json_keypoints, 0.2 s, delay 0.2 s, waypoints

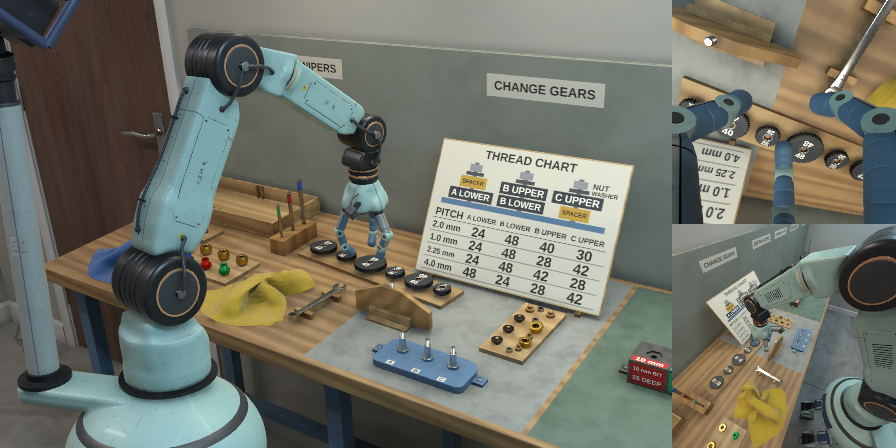R 399 -241 134, -1 1 -100, 54 84 0, 53, tips 0 -38 147, 28 16 147, -28 16 147. Base. Camera -1067 -644 863, 87 28 -40, 27 -96 -7
{"arm": {"points": [399.9, -242.2, 253.6, 379.4, -271.8, 133.5, 418.5, -210.5, 133.7], "thumb": [0.0, -37.8, 146.8], "index": [28.2, 16.3, 146.9], "middle": [-28.3, 16.2, 146.9]}, "base": [0.0, 0.0, 0.000]}

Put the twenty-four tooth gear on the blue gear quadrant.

{"arm": {"points": [422.5, -348.4, 213.7, 406.2, -370.5, 93.7, 438.0, -326.0, 93.7], "thumb": [0.0, -27.4, 144.5], "index": [17.3, 9.7, 143.3], "middle": [-16.3, 9.6, 143.3]}, "base": [-0.6, 0.0, 0.000]}
